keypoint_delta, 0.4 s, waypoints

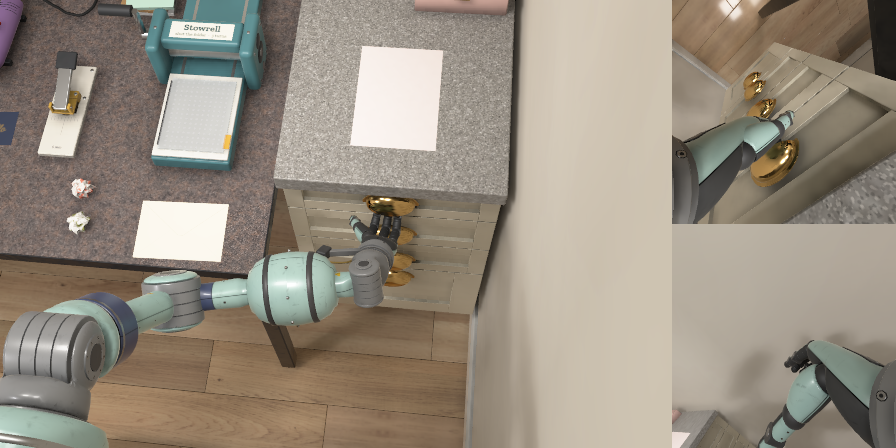R -60 979 -47, 16 51 85, 98 1 -19, 96, tips 15 -12 123, 21 106 124, 4 106 125, -13 107 122. L 0 1408 696, 22 -8 97, -2 -100 -8, 0, tips 65 -95 80, 23 -80 105, 4 -84 110, -13 -78 106. Camera 1455, -6 91 41, 100 6 0

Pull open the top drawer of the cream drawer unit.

R500500500 L498487492501501499501501499t500499499i500500500m501500501r500499500
